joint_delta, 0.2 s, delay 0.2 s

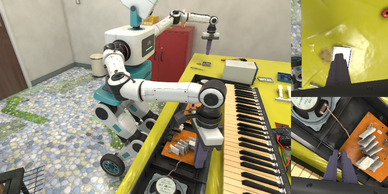R joints 80 57 -64 54 -105 101 150, 523 -539 38, 0 0 -100, -41 91 0, 10. L joints -43 120 26 59 119 -84 89, 459 602 94, 0 0 -100, 97 25 0, 0. Torso joints 193. Base. Camera 506 -974 516, -32 81 -50, 93 36 0

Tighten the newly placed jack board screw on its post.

R503511488511514495083500 B500500500
